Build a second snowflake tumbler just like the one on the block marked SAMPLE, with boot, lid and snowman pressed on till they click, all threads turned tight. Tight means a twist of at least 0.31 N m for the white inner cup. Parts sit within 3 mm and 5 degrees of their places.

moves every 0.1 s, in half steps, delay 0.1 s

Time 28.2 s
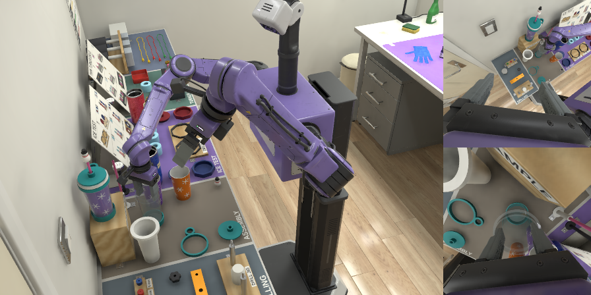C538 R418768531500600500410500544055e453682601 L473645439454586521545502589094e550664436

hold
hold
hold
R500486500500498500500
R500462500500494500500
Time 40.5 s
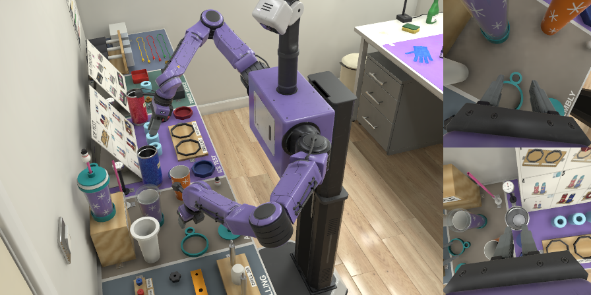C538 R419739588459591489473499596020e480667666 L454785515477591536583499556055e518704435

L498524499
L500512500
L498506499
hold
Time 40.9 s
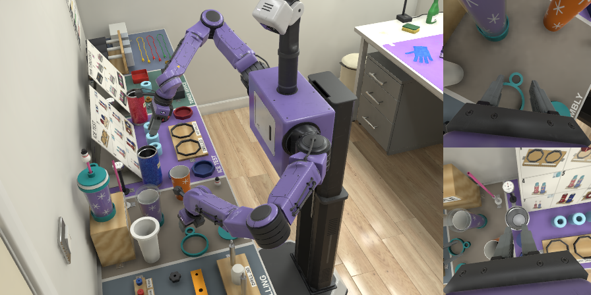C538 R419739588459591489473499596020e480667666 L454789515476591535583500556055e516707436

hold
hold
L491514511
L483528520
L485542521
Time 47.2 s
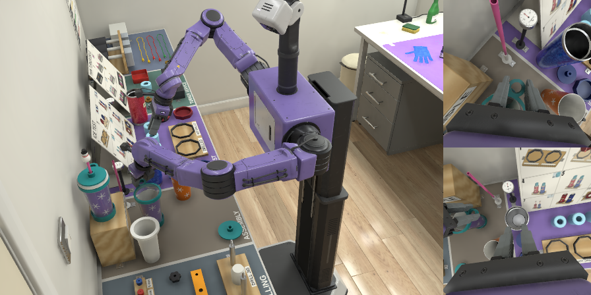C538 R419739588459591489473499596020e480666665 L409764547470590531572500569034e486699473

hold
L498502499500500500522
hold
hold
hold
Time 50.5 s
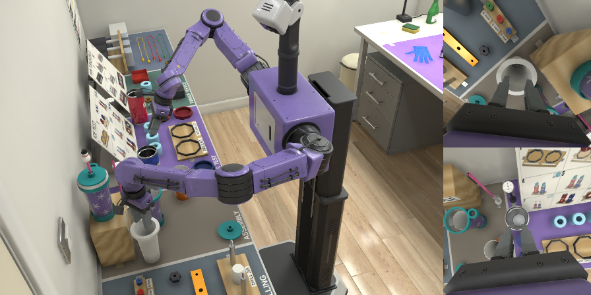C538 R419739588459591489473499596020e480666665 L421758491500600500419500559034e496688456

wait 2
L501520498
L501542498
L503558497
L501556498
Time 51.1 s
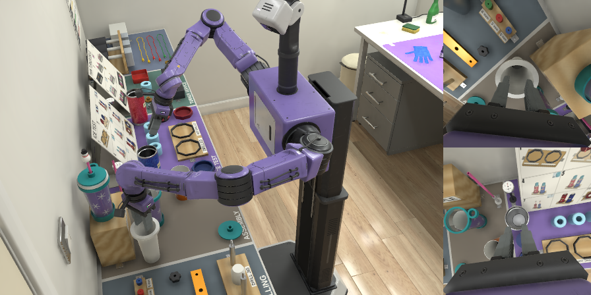C538 R419739588459591489473499596020e480666665 L421762491500600500419500559034e496690456

L500542500
L500528500500500500523
L500512500
hold
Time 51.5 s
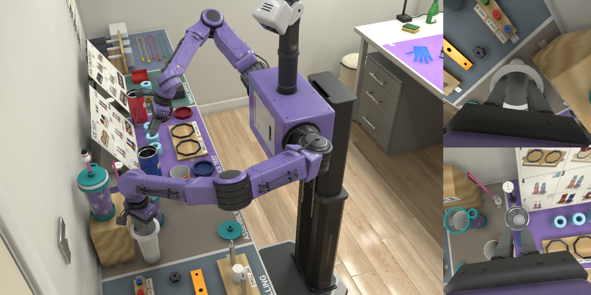C538 R419739588459591489473499596020e480666665 L421769491500600500419500559043e495694456

hold
L500504500
hold
hold
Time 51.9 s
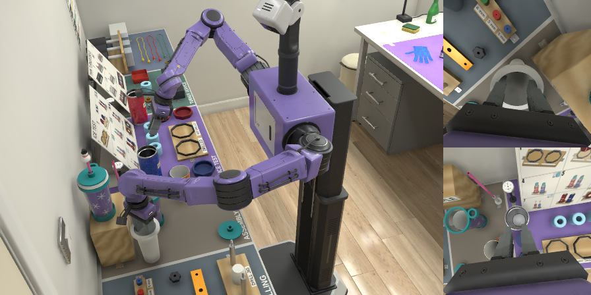C538 R419739588459591489473499596020e480666665 L421769491500600500419500559044e495694456

hold
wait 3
L502482501500490500500
L502456501500480500500
L500420500500464500500
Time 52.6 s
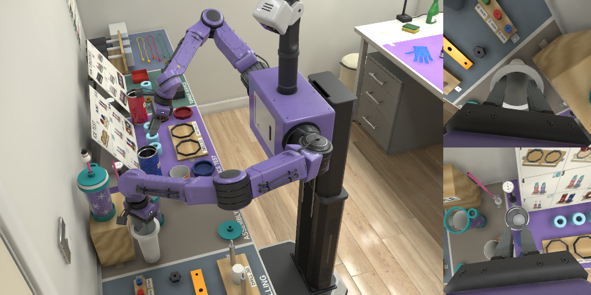C538 R419739588459591489473499596020e480666665 L421768491500600500418500557044e495693456

L500394500500454500500
L500378500500446500500
L502374501500442500500
L499374507500440500500
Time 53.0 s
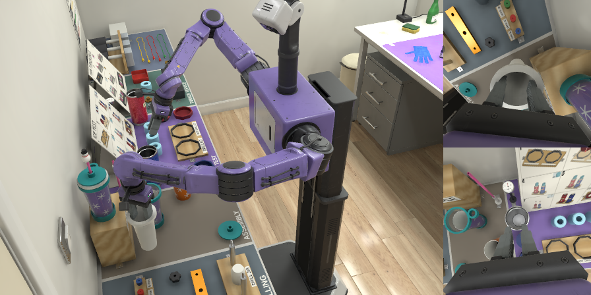C538 R419739588459591489473499596020e480666665 L421750491500600500405500532044e497686456

L499378520500436500500
L495390546500432500500
L495410571500428500500
L491440597500432500500
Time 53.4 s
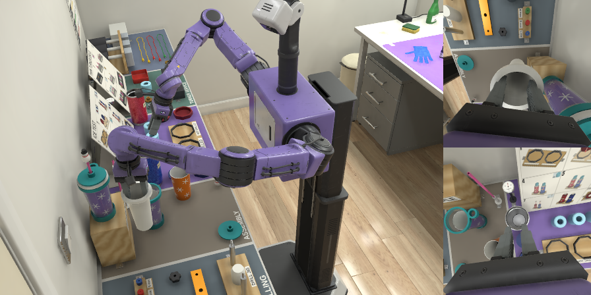C538 R419739588459591489473499596020e480666665 L421729495500600500400500492044e498676459

L491466613500436500500
L489482622500440500500
L489488622500442500500
L491490613500444500500
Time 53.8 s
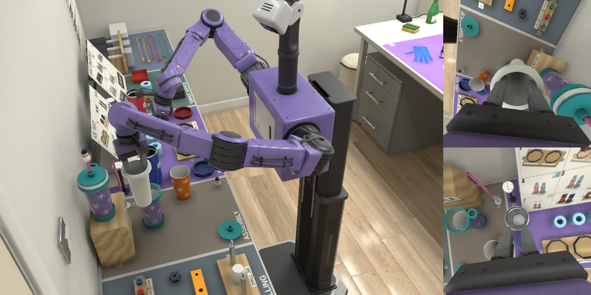C538 R419739588459591489473499596020e480666665 L419723515500600500411500454044e493673471

L494498597500450500500
L496508567502462501500
L498520537502476501500
L498522512502486501500
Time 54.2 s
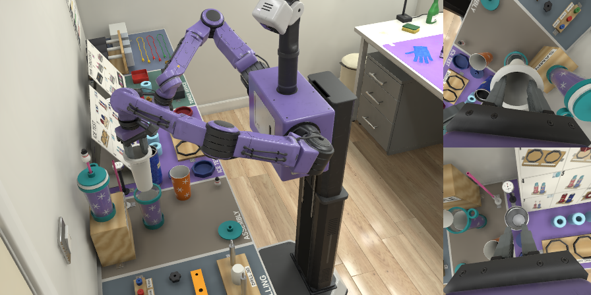C538 R419739589459591489473499596020e480666665 L418723531500600500428500431044e488674485

L499518502
L500508497500496500500
L502504501
L502502501
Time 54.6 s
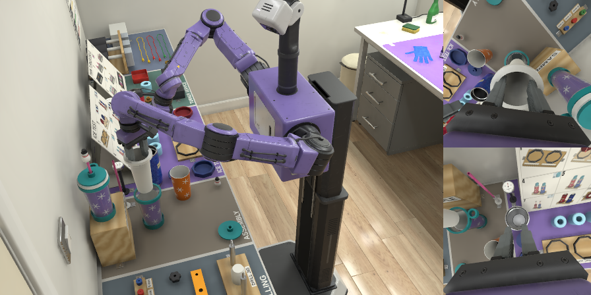C538 R419739588459591489473499596020e480666665 L418726531500600500431500427044e487676485

hold
hold
hold
hold
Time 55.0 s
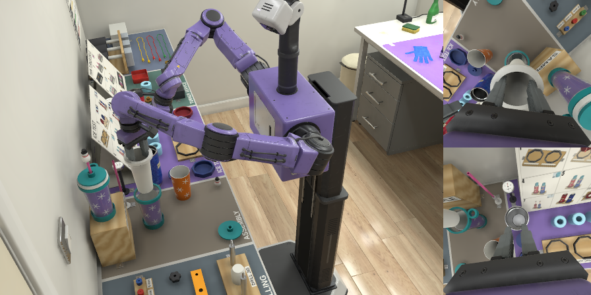C538 R419739588459591489473499596020e480666665 L418726532500600500432500427044e487676485

hold
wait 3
R500500500500500500540 L504516498
R500500500500500500540 L505536497
R500500500500500500540 L507568495
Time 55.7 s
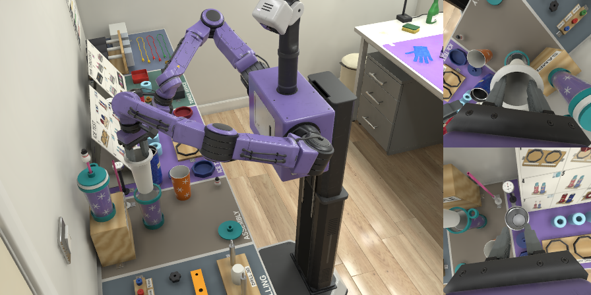C538 R419739588459591489473499596047e480666665 L418727532500600500431500427044e487676485

R501500498500500500534 L503588497
L501606498
R500500497 L500610500
R495502493510498501500 L502608501
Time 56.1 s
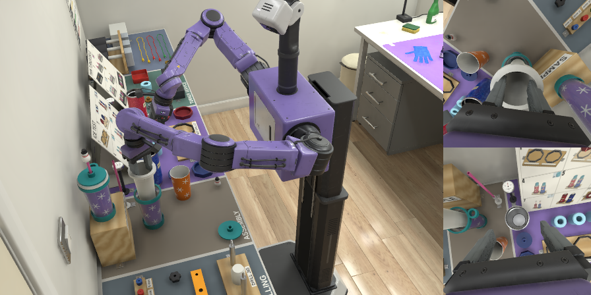C538 R419739588459591489473499596094e480666665 L418743531500600500432500427045e486683481

R492504485523494501500 L503596500
R486504473539492504500 L501580498
R482504459549490510500 L500562497
R488512448552492522500 L500548497
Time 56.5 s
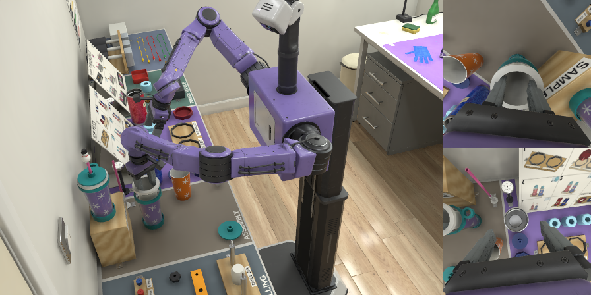C538 R417739586458591502470485594094e476661657 L418760531500600500431500427045e484692480

R499524445548492533500 L501536498502504501500
R524546450536494541500 L503522500500522500500
R549560455524498546500 L502508501500550500500
R572548451506500552500 L500502500500584500500
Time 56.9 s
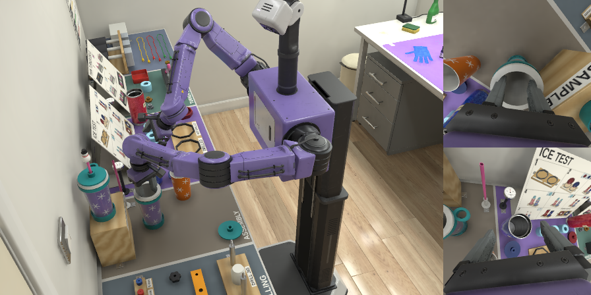C538 R418744576441578524473454584094e470652631 L418765531500600501427500432044e484696480

R583522442491502555500 L500510500500612500500
R583494429478504554500 L500510500500630500500
R577486418469508550500 L502510501500636500500
R546504405462510542500 L502510501500636500500
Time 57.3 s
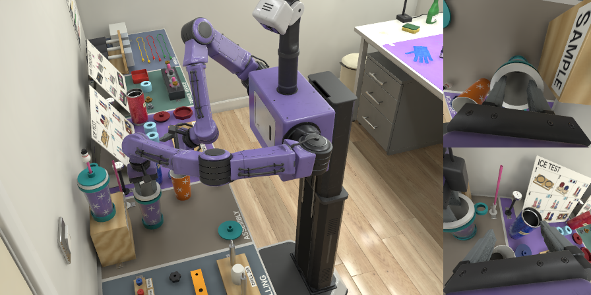C538 R432748566420555522491452587094e470650606 L418765531500600500400500492045e484694481

R515530392457510532500 L500510500500636500500
R489552386456510528500 L501510498500636500500
R480560384455510522500 L500510497500638500500
R478566390458508522500e476604425 L500510497501636498500
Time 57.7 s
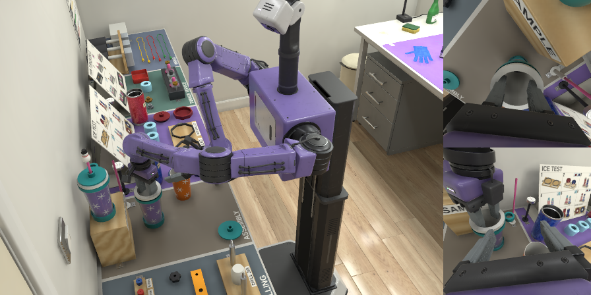C538 R436753547410542515505476597094e471658586 L418765531500600500426500568045e484693481

R480572400460506519500e465624445 L501510498501636498500
R485592430472504515500e457638467 L501510498500636500500
R487608460482502509500e459636487 L500510500500636500500
R476604488e462626505 L498510499498636499500
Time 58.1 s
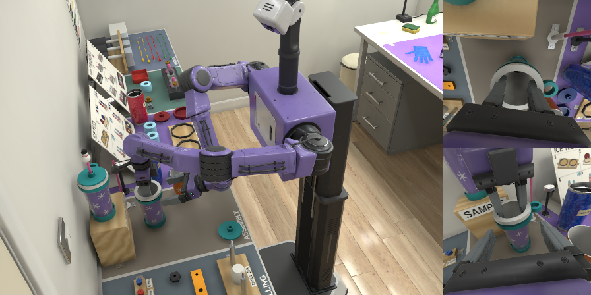C538 R433767531407534511511498599094e467679574 L419765531499600500500500600045e484692481

R463586500e464602524 L498510499500636497500
R445562509 L500510497498636499500
R436544511501500498500 L500510497501636498500
R431530510 L500510497500636500500
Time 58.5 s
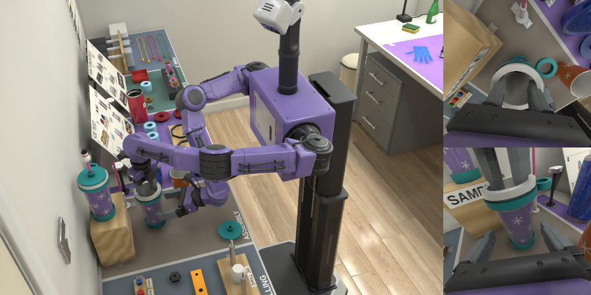C538 R427781530406534510511500599094e461698576 L419765532499600500573500568045e484692482

R438524508 L500510497500636497500
R452518507 L500510497498636499500
R468512504500498500470 L498508499498636499500
R483506501 L498508499498636499500
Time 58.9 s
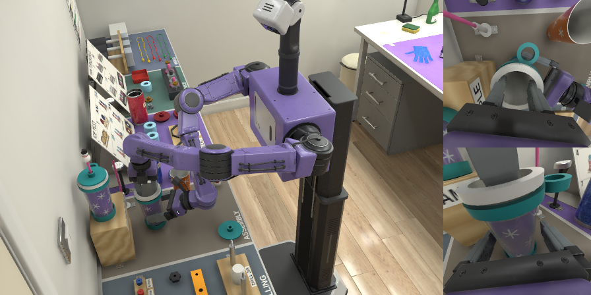C538 R418785531407534510511500599094e458703580 L419765531500600501600501493045e484691482

L498508499498636499500
R495504503501500498500 L498508496497636500500
L498508496497634500500
L497508495497616500500
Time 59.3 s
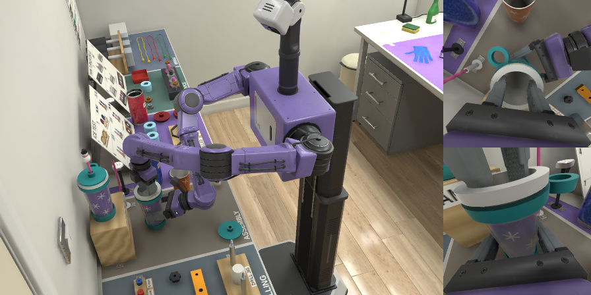C538 R417785531406534509510501599076e458703580 L419765532500600502562501422045e484691482

L495508496496594502500
L495508496496566502500
L495508496496544502500
L495508496496524502500
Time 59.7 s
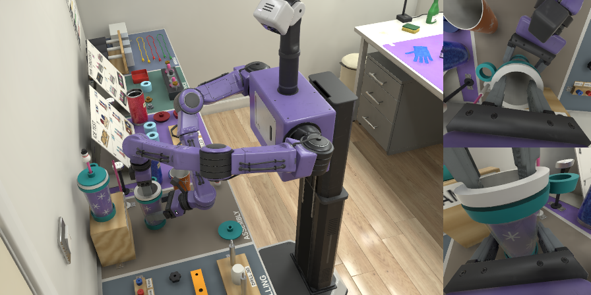C538 R417785531406534510510501599076e458703580 L419765532501600502513502401045e484691482

hold
hold
hold
L495508496495500503490
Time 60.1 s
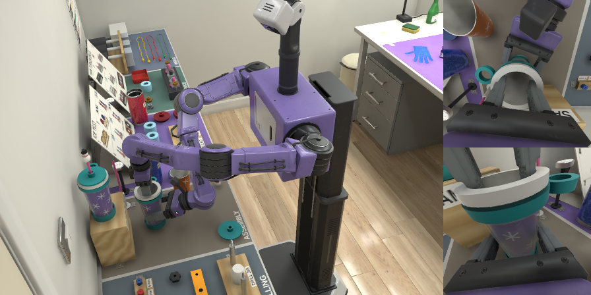C538 R417785531406533510511501599076e458703580 L419765532501600502506502400045e484691482

L495508496495500503490
L495510493496500502485
hold
L497508495
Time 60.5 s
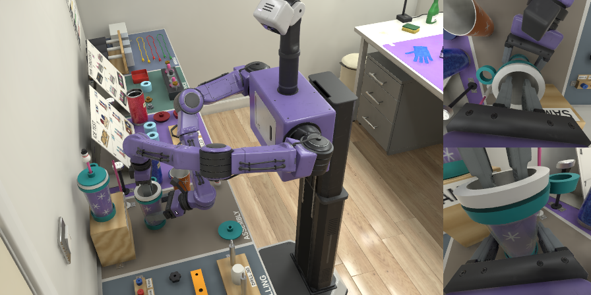C538 R417785531406534510510500599076e458703580 L419766531500600501506501400020e484691482

hold
L500498500497488500500
L499500502498468499500
L499500502500438500500
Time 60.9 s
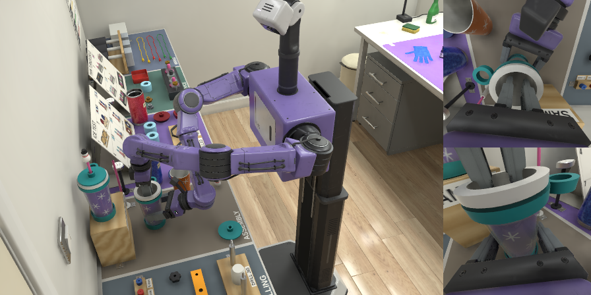C538 R417785531406534510510500599076e458703580 L419766531500600500509500400020e484691482

L499502502500408500500
L500502500500386500500
L500502500500376500500
L497500500500374500500
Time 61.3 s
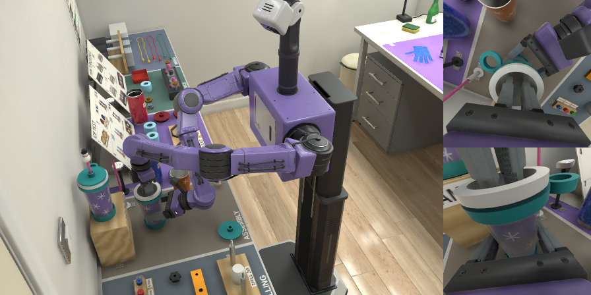C538 R417785531406534510510500599076e458703580 L419766531500600500561500420020e484691482

L497500500500374500500
L497500500500372500500
L500500500500372500500
L500500500500372500500
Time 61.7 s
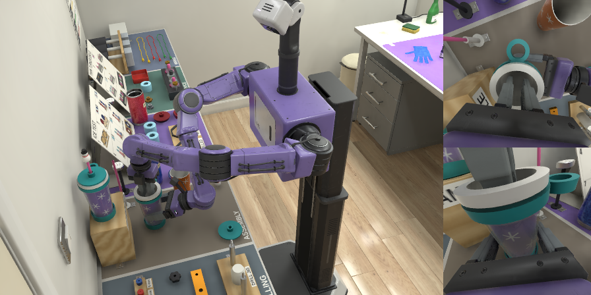C538 R417785531406534510510500599076e458703580 L419766531500600500599500486020e484692482

L500500500500374500500
L497502500500374500500
L497502500500374500500
L498502499500374500500
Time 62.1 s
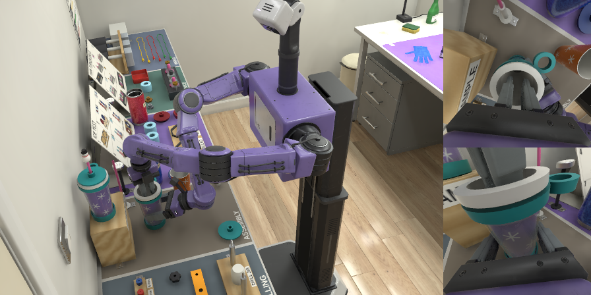C538 R417785531406534510510500599076e458703580 L419766531500600500581500559020e484692481

L500500500500374500500
L500500500500374500500
L499500502500374500500
L499502502500374500500
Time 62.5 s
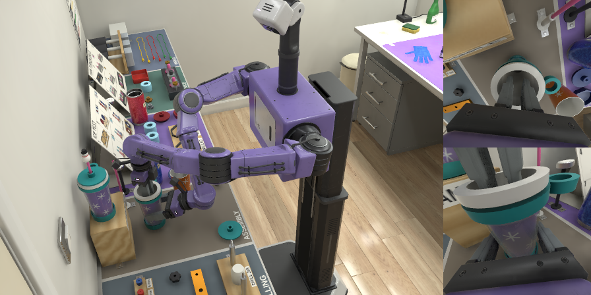C538 R417785531406534510510500599076e458703580 L419766531500600500516500599020e484693481

L499502502500372500500
L500502500500372500500
L500500500500374500500e499496502
L500500500500374500500
